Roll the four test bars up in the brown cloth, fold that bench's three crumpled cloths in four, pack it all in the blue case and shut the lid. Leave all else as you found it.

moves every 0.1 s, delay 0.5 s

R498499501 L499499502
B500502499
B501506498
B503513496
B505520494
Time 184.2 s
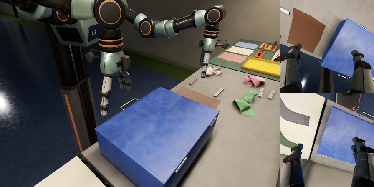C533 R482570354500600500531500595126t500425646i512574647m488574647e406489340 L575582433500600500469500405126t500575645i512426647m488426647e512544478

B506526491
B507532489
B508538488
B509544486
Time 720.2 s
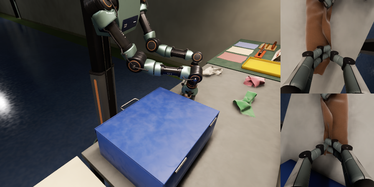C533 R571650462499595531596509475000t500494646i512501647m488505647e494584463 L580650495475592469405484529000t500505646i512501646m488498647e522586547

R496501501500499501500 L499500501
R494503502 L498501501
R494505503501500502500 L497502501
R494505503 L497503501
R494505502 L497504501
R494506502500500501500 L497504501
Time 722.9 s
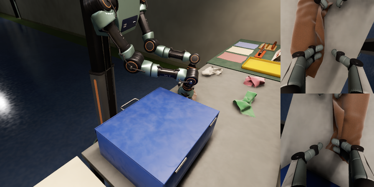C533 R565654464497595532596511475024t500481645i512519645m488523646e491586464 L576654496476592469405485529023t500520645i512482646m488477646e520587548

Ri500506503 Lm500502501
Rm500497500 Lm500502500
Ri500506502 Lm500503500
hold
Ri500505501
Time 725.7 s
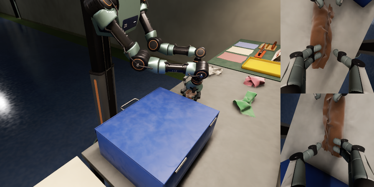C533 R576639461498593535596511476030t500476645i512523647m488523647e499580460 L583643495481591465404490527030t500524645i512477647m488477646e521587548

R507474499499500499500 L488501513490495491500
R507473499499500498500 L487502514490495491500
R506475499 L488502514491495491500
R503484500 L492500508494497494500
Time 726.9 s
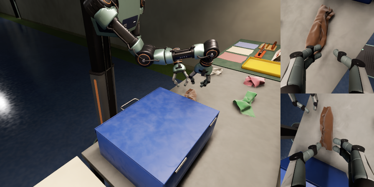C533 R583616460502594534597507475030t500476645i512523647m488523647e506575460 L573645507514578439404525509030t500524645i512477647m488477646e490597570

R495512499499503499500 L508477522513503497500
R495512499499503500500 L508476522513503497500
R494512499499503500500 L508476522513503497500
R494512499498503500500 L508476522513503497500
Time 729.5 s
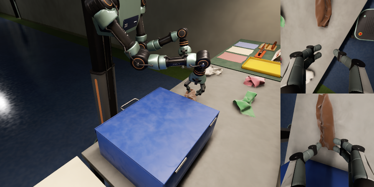C533 R579629459505596529593506463030t500476645i512523647m488523647e499581464 L584621533519596478409526531030t500524645i512477646m488477646e504596571

R497499496500499500500 B502507497
R496499496 B502508497
R496499496 B502508497
R495499496500499500500 B502509496
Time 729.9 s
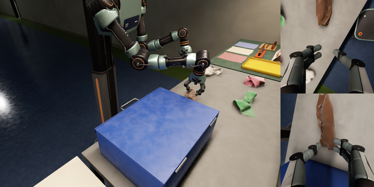C533 R579629459505596529593506463030t500476645i512523647m488523647e499582465 L585621534519596478409526532030t500524645i512477646m488477646e505596572

R495499496 B502509496
R495499496 B502509496
R496499495500499499500 B502510496
R495499494 B502511496
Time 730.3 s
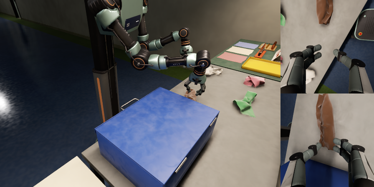C533 R579630459505596529593506463030t500476645i512523647m488523647e500582466 L587621535519596478409526533030t500524645i512477646m488477646e508596575

R495499495500499500500 B502511496
R495499495 B503511495
R495499495500499500500 B503512495
R495499493 B503513495
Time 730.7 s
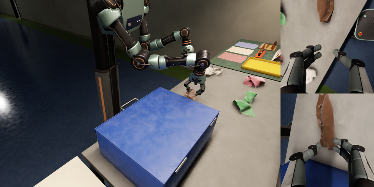C533 R579630459505595529593506463030t500476645i512523647m488523647e500583468 L589621537519596478410526534030t500524645i512477646m488477646e510596577

R495499494500499500500 B503513495
R494499495500499500500 B503512495
R493499494500498500500 B503513495
R493499493 B503514494
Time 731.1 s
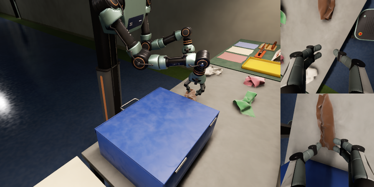C533 R579629459506595529593506463030t500476645i512523647m488523647e501584469 L592621539518596477410526535030t500524645i512477646m488477646e514596581

R494499493500499500500 B503514494
R494500494500499500500 B503514494
R494499493500499500500 B503515494
R494499492500499500500 B504515494
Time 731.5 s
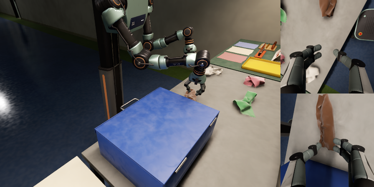C533 R579629459505595529593506463030t500476645i512523647m488523647e502584471 L596621542518596477410526536030t500524645i512477646m488477646e518596585

R494499493500499500500 B504515494
R494499494500498500500 B504515494
R493499492 B503516494
R493499492 B503516494
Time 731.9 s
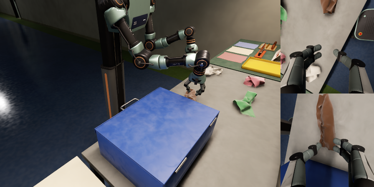C533 R579630459505595529593506463030t500476645i512523647m488523647e503585474 L599621545518596477411526538030t500524645i512477646m488477646e522596589

R493499493500499500500 B504516493
R493498493500498500500 B504516493
R493499491 B504517493
R494500491500499500500 B504517493
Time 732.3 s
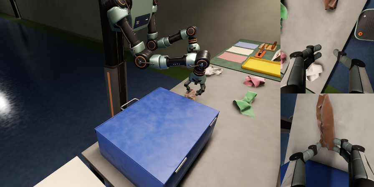C533 R579630459505595529593506463030t500476645i512523647m488523647e504585476 L603621548517596477412526540030t500524645i512477646m488477646e527596593

R493499492500498500500 B504517493
R492499492 B504517493
R492499492500499500500 B504517493
R492499492500499500500 B504518493
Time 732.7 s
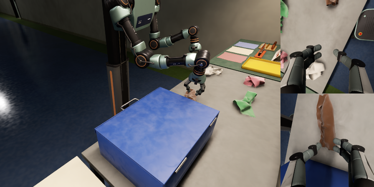C533 R579629459505595529593506463030t500476645i512523647m488523647e505585478 L607621551517596476413526541030t500524645i512477646m488477646e532596597

R493499492500498500500 B504518493
R493499492 B504518493
R493499492500499500500 B504518493
R493499492500498500500 B504518493
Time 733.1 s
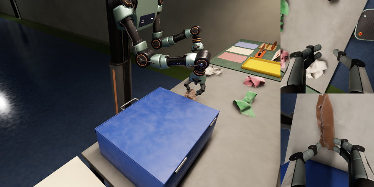C533 R579629459505595529593506463030t500476645i512523647m488523647e506586480 L612621554516596476414526543030t500524645i512477646m488477646e538596602

R492499492 B504518493
R493499492500499500500 B504517493
R493499491500499500500 B504517493
R493499491500498500500 B505518492
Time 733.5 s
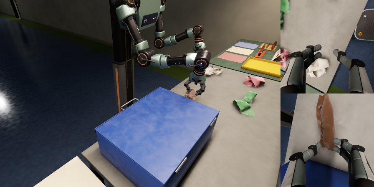C533 R579629460505595529593506463030t500476645i512523647m488523647e508585483 L617621557516596476414526545030t500524645i512477646m488477646e543596607

R492499491 B505519492
R493499492499499500500 B504518493
R493499492500498500500 B504518493
R493499492 B504518493
